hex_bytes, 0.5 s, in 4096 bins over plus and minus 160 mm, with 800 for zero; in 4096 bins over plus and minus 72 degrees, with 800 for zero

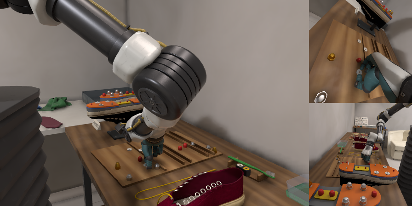R -26 414 798, 0 100 0, -12 0 99, 7, tips 17 28 107, 18 58 108, 6 43 71, -9 40 63, -21 39 56. Base. Camera 418, 0 24 97, 100 1 0

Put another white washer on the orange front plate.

80080873A800800800F098017E380B8008008008017FE7DB7F58187D87F880E7E8800800800
